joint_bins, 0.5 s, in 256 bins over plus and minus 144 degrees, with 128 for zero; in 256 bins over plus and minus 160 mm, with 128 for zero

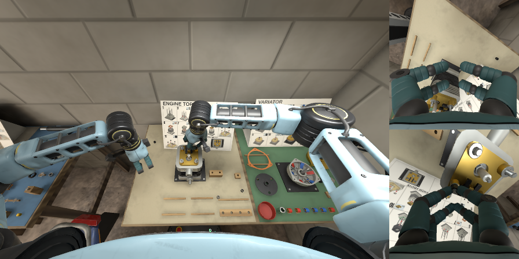R joints 81 21 -95 100 -107 77 144, 449 1 1019, 15 8 -99, -46 89 0, 6, tips 17 -10 130, 19 12 130, -19 5 128, -19 -4 128. L joints 59 63 -72 130 -107 91 95, 357 206 1026, 0 0 -100, 86 51 0, 16, tips 19 16 109, 19 -16 109, -19 -16 109, -19 16 109. Torso joints 832. Base. Head 0 52. Camera 129 1 1526, 62 0 -79, 0 -100 0

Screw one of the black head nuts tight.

128 128 128 128 128 128 128 33 127 101 143 128 165 155 128 159 150 128 98 151 128 128 128 128 128 128 128 36 128 128 128 128 128 128 128 128 128 128 128 128 128 128 128 128 128 128
